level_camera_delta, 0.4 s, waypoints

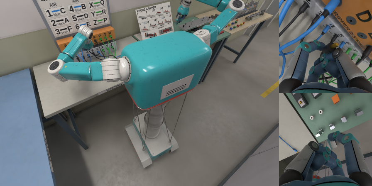R 316 480 1110, -15 98 14, 72 21 -67, 0, tips 0 18 95, 15 0 123, 0 -16 66, -15 0 123. L -391 604 910, -29 84 45, -46 -54 71, 0, tips 0 -18 95, 10 0 121, 0 16 67, -6 0 120. Base. Camera 1597, 1 78 62, 100 -1 0

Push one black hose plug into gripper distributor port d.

R500501500t500505488i500500500m500500509r500500500 L496504504500500500500t500494489i486500492m500500509r513500492 B500500500
